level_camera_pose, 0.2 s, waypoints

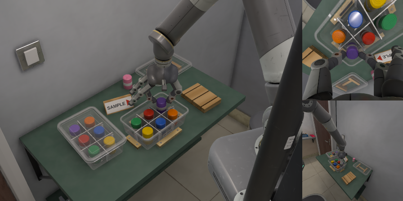R 23 838 941, -3 100 5, -100 -3 1, 36, tips 0 -32 176, 30 114 165, 0 28 178, -30 115 165. Base. Camera 930, -1 67 74, 100 2 0
R506709485497600505400497501036t500500500i500500500m500500500r500500500 B500500500

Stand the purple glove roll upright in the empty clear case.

R506711485497600505400496501022t500503499m500496499
